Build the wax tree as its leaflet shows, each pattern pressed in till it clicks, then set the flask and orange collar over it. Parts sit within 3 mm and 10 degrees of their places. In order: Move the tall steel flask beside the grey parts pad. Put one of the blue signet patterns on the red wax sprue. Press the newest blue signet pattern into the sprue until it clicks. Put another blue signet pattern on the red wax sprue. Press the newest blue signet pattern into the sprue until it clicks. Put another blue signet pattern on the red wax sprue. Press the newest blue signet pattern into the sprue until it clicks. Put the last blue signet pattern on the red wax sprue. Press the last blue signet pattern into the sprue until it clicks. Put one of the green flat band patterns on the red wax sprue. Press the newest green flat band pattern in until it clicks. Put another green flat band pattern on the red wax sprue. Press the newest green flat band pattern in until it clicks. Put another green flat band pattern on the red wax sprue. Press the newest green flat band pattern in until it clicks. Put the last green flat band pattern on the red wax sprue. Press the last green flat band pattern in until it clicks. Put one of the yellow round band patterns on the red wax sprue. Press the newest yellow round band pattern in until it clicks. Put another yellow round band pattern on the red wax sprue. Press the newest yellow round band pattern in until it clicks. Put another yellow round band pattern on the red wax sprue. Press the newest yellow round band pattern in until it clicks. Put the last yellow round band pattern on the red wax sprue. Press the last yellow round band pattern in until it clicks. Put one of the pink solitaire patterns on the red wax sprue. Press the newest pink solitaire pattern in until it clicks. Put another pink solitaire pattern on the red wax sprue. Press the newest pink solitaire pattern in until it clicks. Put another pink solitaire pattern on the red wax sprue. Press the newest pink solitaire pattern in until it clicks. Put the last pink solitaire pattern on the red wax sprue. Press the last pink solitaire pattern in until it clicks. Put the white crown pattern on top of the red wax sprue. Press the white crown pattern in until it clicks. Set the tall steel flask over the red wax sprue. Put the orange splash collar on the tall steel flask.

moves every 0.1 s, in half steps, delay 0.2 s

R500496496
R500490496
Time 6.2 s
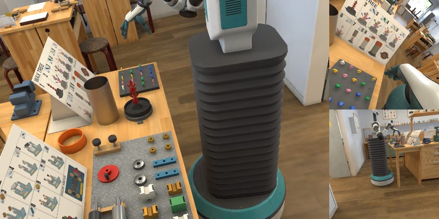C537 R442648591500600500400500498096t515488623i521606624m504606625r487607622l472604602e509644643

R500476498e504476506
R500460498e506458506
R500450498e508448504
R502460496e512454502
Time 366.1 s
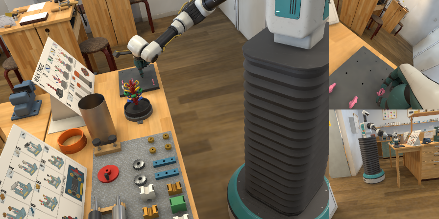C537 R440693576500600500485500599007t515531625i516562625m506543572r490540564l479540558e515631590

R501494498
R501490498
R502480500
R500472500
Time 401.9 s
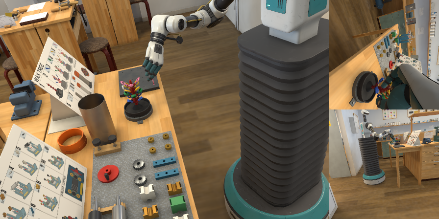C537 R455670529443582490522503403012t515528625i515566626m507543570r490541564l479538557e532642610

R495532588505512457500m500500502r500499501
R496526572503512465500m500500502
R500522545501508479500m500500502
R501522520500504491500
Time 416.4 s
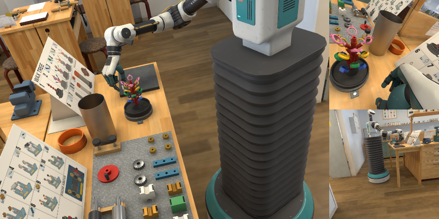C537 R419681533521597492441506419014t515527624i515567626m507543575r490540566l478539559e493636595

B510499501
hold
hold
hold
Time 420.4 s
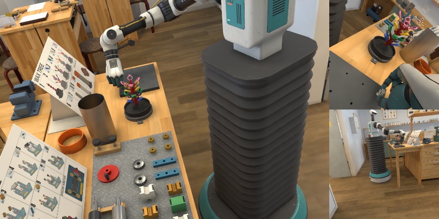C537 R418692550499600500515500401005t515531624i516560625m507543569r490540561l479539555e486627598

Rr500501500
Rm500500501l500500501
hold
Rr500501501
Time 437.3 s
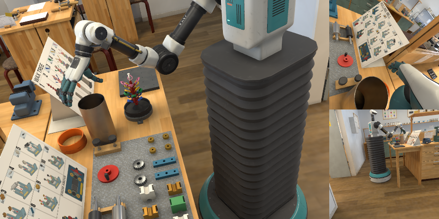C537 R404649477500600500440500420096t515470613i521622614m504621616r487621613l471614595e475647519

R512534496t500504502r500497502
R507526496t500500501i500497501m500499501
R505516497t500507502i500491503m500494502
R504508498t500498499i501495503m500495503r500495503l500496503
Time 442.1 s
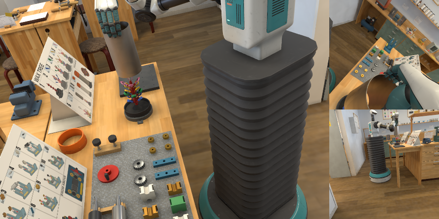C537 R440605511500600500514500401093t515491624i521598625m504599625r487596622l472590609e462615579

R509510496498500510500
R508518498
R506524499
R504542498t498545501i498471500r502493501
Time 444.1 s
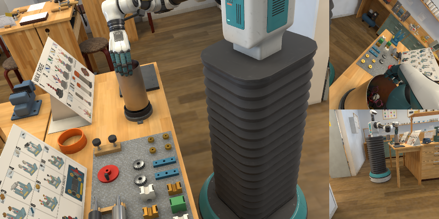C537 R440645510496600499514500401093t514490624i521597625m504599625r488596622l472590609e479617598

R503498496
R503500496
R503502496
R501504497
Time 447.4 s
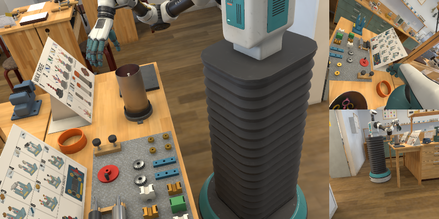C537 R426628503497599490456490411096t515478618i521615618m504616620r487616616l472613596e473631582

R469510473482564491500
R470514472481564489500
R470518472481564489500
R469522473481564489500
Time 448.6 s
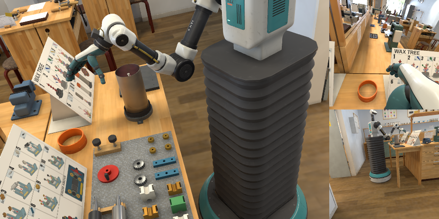C537 R403641485479588458405493532096t515478618i521615618m504616620r487616616l472613596e490657515

R439578468482556509500
R439590472482548513500
R441600476484538517500
R447598484486526516500
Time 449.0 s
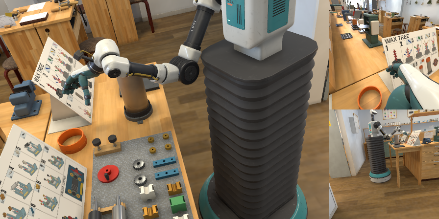C537 R390655479460582459428499569096t515478618i521615618m504616620r487616616l472613596e493655507

R459592489489516514500
R474578497492508511500
R489560501
R497538504
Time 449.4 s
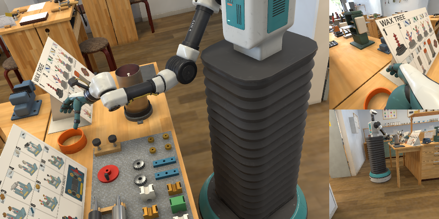C537 R377676474442572461444500583096t515478618i521615618m504616620r487616616l472613596e490654507

hold
R502502499
hold
hold
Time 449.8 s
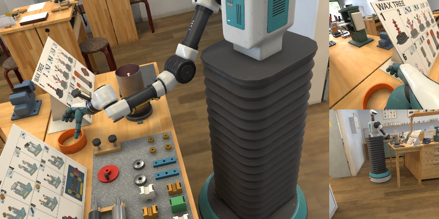C537 R376683475441571461445500583096t515478618i521615618m504616620r487616616l472613596e490654508

hold
hold
R503496501
R504494503
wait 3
R499510494
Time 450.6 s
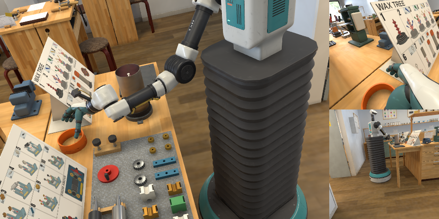C537 R376683475441571461445500583096t515478618i521615618m504616620r487616616l472613596e490654508

R495522489
R493532490
R494534492
R497534495
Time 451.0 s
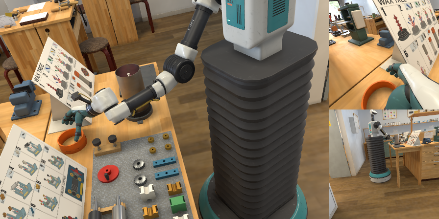C537 R375687474441571461445500583096t515478618i521615618m504616620r487616616l472613596e489653507

R501524497
R502512499
R503506501t500506503i500495503m500495503r500495503l500495504
R502500499t500507504
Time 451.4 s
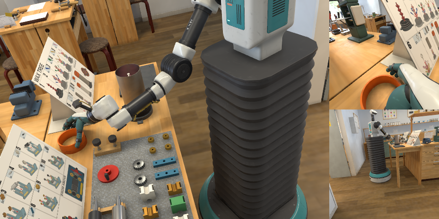C537 R374694473441571461445500583096t515478618i521615618m504616620r487616616l472613596e487652507

Rt500507504i500495503m500495503r500495503
Rt500506503i500495503m500495503r500495503l500492505
Rt500500499i500496503m500495503r500495502
Ri500499500m500495502r500494502
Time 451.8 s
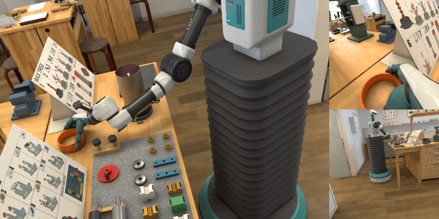C537 R374694473441571461445500583096t515485622i521610622m504610624r487610620l472607601e486652507

Rm500494501r500495501l500499501
Rm500495500r500494500
Rt500499500m500496500
Rm500496500r500495500l500496502
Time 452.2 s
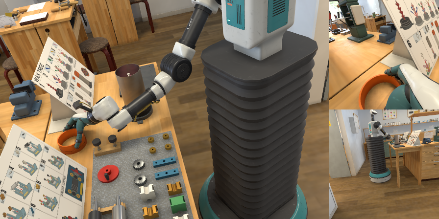C537 R374694473441571461445500583096t515483620i522607624m504603626r487603622l472602604e486652507

Rm500496500r500495500l500496502
Rt500503501i499499501m500501500r500499500l500498501
Rt500510503i499495502m501500500r500499500
Rt500516504i499492502m500498500
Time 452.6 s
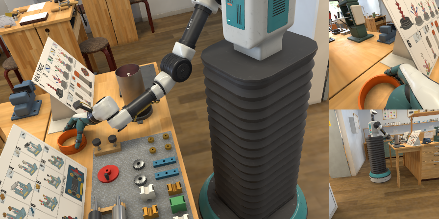C537 R374694473441571461445500583096t515482620i522606624m504600625r487598621l473597606e486652507

Rt499518504i500490503m500494500r500496501
Rt498515503r500495501
Rm500492501
R503496501
R502492499
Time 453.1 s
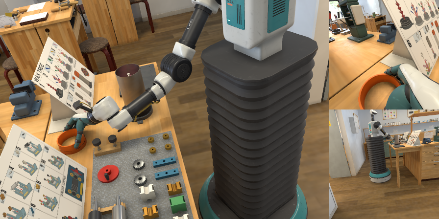C537 R374694473441571461445500583096t516487622i522605624m504602625r487600621l472597606e487652507

R502480499
R502466499
R507450501
R516436505t497513502r501495501
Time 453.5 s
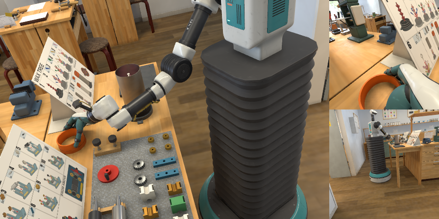C537 R374692473441571461445500583096t516487622i522605624m503602626r487600621l472597606e487652507

R530418512
R546406520500496500500
R555404524500486500500
R557406530500476500500t496511502i498489503m501491500r502494501
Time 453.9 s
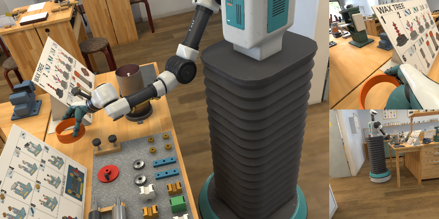C537 R378679475441571460445500583096t516488623i522606624m503603626r487601621l472597606e491655507

R560406530501466502500
R564402530501456502500
R563406524500450500500
R563412518502446499500
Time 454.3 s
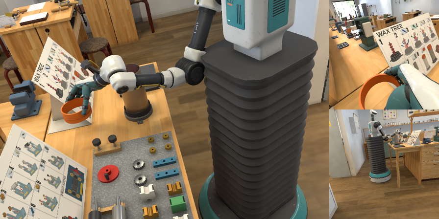C537 R392657481452570448427500568096t514487622i522605624m504602625r487601622l472597606e500662514

R557422512502444499500
R552430505500444500500
R549436500500444500500
R548438498500444500500
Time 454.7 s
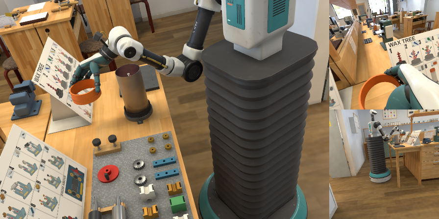C537 R403643483472571435408500540096t514487622i522605625m504602625r487600622l472597606e497663523

R546442497500444500500
R544446494500444500500
R543450492500444500500
R543454492499444498500t499512502i498491503
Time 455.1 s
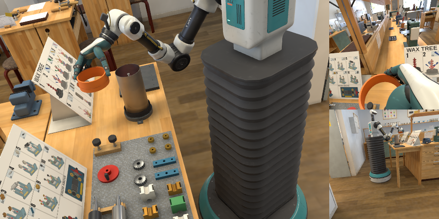C537 R415631483502571430400500496096t514487622i522605625m504602625r487600622l472597606e484657548

R541458493499446498500
R542460495499446498500
R541466497499446498500i499492502m501491501r499499500
R541472502499446498500i500501500m501489501r499498500
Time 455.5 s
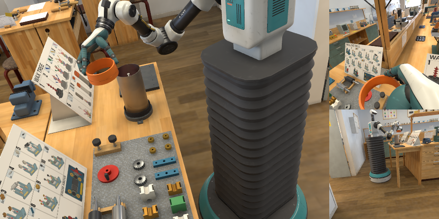C537 R423624482526571435407500463096t514489623i521601626m503602625r488598622l472597606e476648562

R541480511497446499500i500506499m501487501r500497500
R541488520497446499500t498514504i500501499m501481500r500496501l500497501
R538502539499446498500i500497500
R536518558500446500500
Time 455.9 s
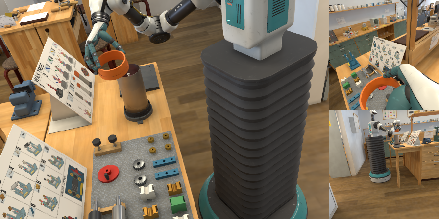C537 R434620484552571452432500427095t514489623i521597627m503602626r487598622l473596607e470636572

R524538575500454500500
R512552586499466498500
R500556580499480498500m501485500r500499500l499503499
R491550563
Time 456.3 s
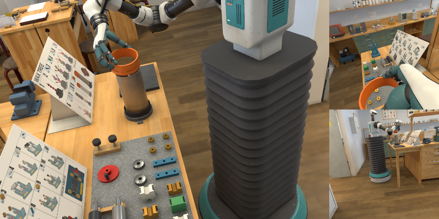C537 R440626497564571470457500410094t514488623i521594627m503601626r487597622l473591609e471629581

R489538541500498500500
R491526522i500501499m501484500
R496514509
R501504502
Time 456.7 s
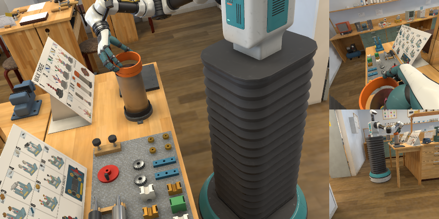C537 R438636509566570473463500407094t514489623i521594627m503602626r487598622l473593608e475622593

Rt499515503i500494501m501485500
hold
hold
R500498500495500498500t500515503i499499500m501483500r500498500
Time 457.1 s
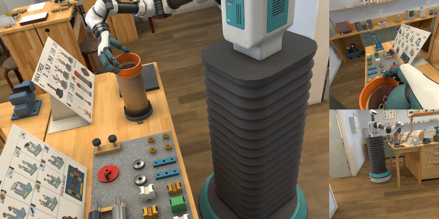C537 R438637510566570474463500407093t514489623i521593626m504602625r487598622l473593608e476621593

R498500501487500496500
R498502501483500493500
R498502501483500493500
R498500501483500493500
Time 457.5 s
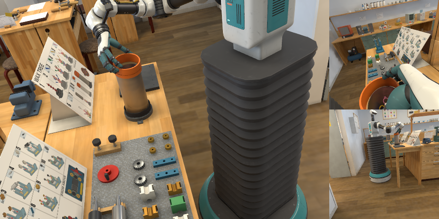C537 R438638510567567469463495407092t514489623i521591627m503601626r487597622l473593608e476621594

R498500501484500495500r501497500
R500498500489500496500
R502498499
hold
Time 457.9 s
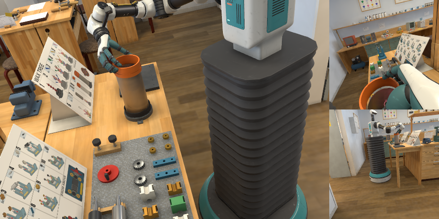C537 R437638510570560462463485408092t515489623i521591627m503601626r487597622l473593608e477622594

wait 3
R503498496
R503500496
hold
hold
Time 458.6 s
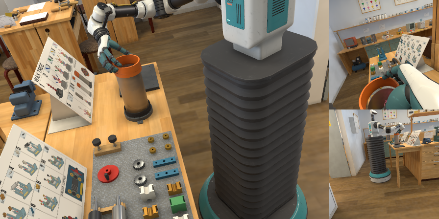C537 R437638510570560462463485408092t515489623i521591627m503601626r487597622l473593608e477622595

hold
R499498498496500496500
R498500501491500491500
R498506501492500493500
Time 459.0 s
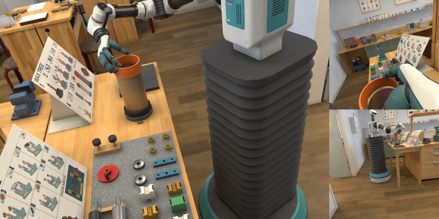C537 R437638510571559462463485408092t516489623i521591627m503601626r487597622l473593608e477622594

R500512500t496516503m502484500r500497501
R501518497
R502520499
R502522499
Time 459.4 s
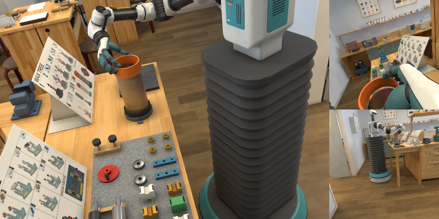C537 R437640510573555459462483409092t518489624i521591627m504601626r488596622l473593608e477624593

R502520499t492516503i500498500m500485500r501500500
R502514499
hold
hold
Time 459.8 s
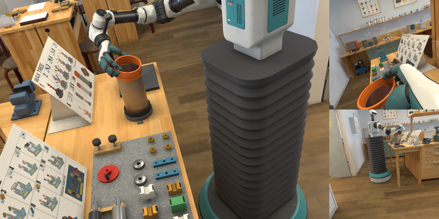C537 R437643510573555459462483409092t519489623i521590627m505601626r488597622l473593608e478626592

hold
R501492497
R501478497
R501466497
R501462497
